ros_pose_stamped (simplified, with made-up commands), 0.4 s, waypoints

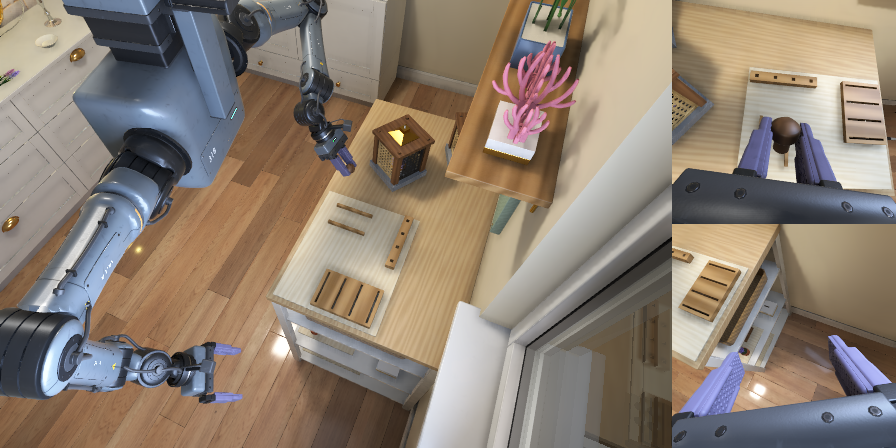R 212 -456 1062, 58 24 -77, 37 -93 -1, 94. L 346 189 1090, 58 -18 -79, -28 -96 1, 28. Base. Camera 507 -608 2045, -13 52 -84, 97 23 -2
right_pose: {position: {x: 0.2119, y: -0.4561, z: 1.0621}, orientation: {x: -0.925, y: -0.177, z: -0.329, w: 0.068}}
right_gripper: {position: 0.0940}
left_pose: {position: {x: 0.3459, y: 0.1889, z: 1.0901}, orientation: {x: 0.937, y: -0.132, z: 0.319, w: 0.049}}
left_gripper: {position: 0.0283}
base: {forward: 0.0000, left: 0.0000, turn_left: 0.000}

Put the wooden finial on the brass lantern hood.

right_pose: {position: {x: 0.2118, y: -0.4559, z: 1.0623}, orientation: {x: -0.925, y: -0.177, z: -0.329, w: 0.068}}
left_pose: {position: {x: 0.4094, y: 0.3119, z: 1.0905}, orientation: {x: 0.867, y: -0.157, z: 0.466, w: 0.082}}
left_gripper: {position: 0.0000}
base: {forward: 0.0000, left: -0.0001, turn_left: 0.000}
